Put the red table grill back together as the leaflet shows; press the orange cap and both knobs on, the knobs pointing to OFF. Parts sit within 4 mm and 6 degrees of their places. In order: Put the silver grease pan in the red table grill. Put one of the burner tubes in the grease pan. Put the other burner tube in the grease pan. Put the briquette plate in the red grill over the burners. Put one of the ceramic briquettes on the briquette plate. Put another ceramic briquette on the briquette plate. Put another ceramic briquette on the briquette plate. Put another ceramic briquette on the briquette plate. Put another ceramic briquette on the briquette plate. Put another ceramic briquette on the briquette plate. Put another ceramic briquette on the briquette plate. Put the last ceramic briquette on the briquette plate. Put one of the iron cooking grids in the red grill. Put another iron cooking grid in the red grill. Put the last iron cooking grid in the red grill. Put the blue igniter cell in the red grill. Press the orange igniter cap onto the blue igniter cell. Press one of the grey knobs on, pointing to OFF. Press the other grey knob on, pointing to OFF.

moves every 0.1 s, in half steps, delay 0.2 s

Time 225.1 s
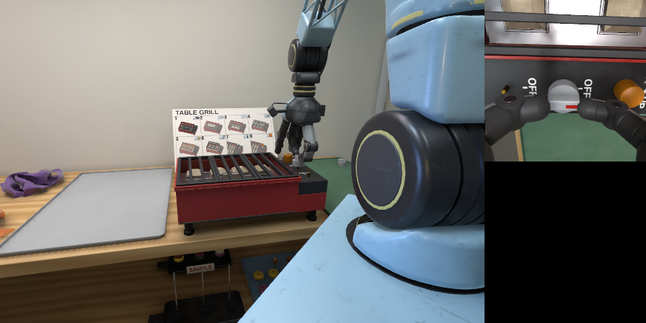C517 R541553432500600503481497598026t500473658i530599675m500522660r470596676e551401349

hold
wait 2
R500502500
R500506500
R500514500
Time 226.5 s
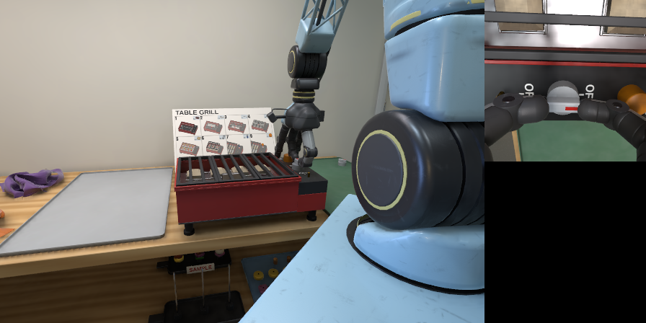C517 R541556432500600503481497598027t500472656i530599675m500522658r470596676e551402352

R501492497
R502492499
hold
hold
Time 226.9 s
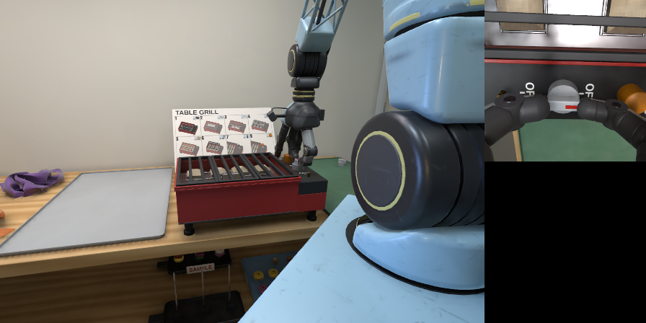C517 R541556432500600503481497598026t500473658i530599675m500522660r470596676e551401351

Rt500513494m500479489
R502498499t500500499m500499500
Rt500499500m500500501
Rm500501500
R500502500t500499500
R500502500m500500499
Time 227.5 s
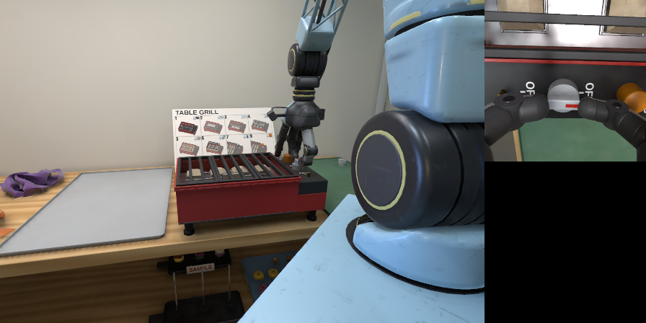C517 R541555432500600503481497598029t500471658i530599675m500524661r470596676e551401351

Rt500495499i500502499m500504499r500502499
Rt500492500i500513492m500509499r500515492
Rt500494500i500515491r500517490
Rt500499500i500514491m500504500r500516490
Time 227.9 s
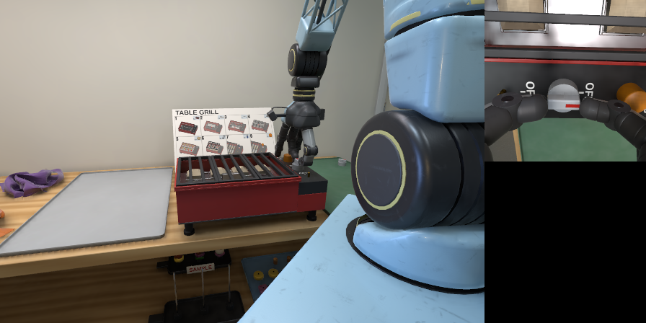C517 R541555432500600503481497598035t500469658i530600674m500526660r470597676e551401351

R500498500i500511492r500513491
R500490500m500499500r500512491
R502480504t500499500i500508493r500508493
R513476516500498500500t500502500m500495500
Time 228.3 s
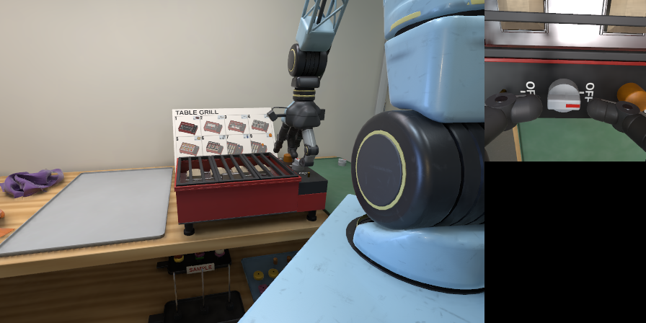C517 R541555432500600503481497598043t500466657i530618663m500532660r470619662e551401350

R528478534500490500500t500506500
R545490559500474500500m500495500e519508538
R557502578500460500500m500495500e525516563
R566514587500446500500t500503500m500496500e529524577
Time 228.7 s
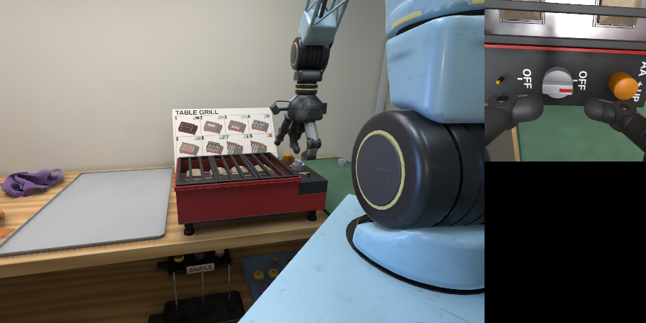C517 R545550437500600503476497597036t500469657i530622660m500528660r470624657e553402352

R567520589499438498500t500503500m500497500e533528582
R566522587499436498500t500503500
R567522589502436499500t500499500
R567524589502436499500t500503498i500501499m500492497r500497503
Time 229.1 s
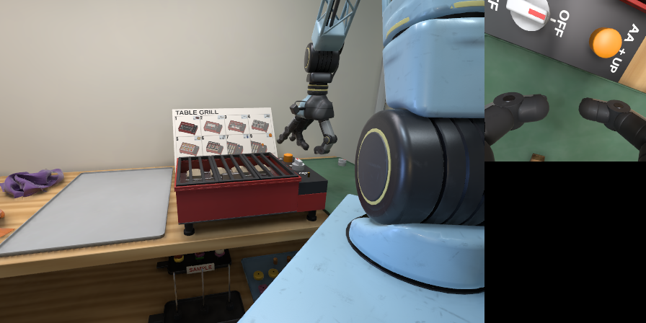C517 R559553455499600501440498580028t500472658i530622659m500523660r470625657e560407370

R568524586501436497500t500501500i500503497m500500501r500500499
R567526589501434497500t500502500i500502498m500498500r500500499
R567524589502434499500t500501501i500504496m500503502r500502498
R566524587502436499500r500503497
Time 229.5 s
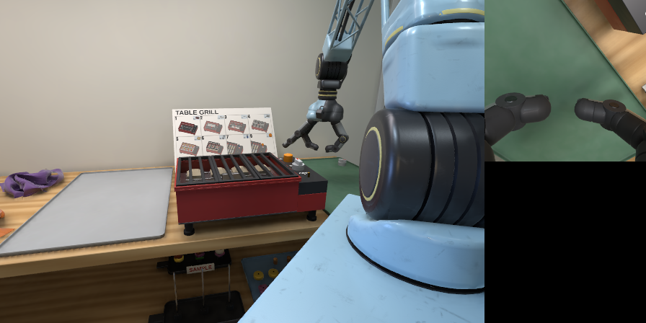C517 R573559474499600500410499543023t500474657i530622660m500520659r470622659e571417386

R566524587502436499500r500503497
R566524587502436499500m500501500r500505496
R569524588502436499500
R566524587503436497500r500505496
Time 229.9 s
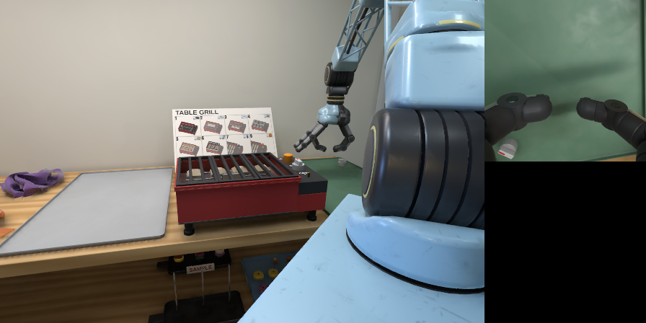C517 R587564492498600499400498496024t500475658i530622660m500522660r470620661e584430400

R564526588503436497500r500503497
R566524587504436498500r500501499
R566524587502438499500
R563524584502448499500
